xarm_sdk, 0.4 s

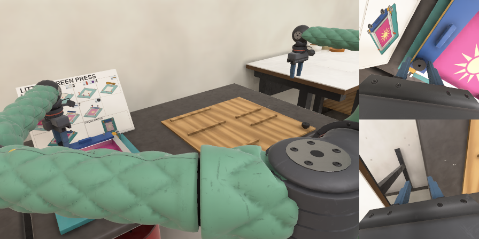R 821 -630 887, 0 0 -100, -7 100 0, 44. L 887 549 819, 0 0 -100, -91 -42 0, 42. Base. Camera -89 522 1322, 80 -40 -45, -46 -88 -5
right.set_servo_cartesian([821.2, -630.1, 887.3, 179.9, -0.1, -176.1])
right.set_gripper_position(338)
left.set_servo_cartesian([887.1, 549.3, 819.0, -179.9, 0.2, -64.9])
left.set_gripper_position(322)
base.move(0.0, 0.0, 0.0)

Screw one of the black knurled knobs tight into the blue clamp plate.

right.set_servo_cartesian([821.3, -630.2, 887.3, 179.9, -0.1, -176.1])
left.set_servo_cartesian([886.1, 549.3, 819.1, -179.9, 0.1, -65.4])
left.set_gripper_position(35)
base.move(-0.1, -0.1, 0.0)
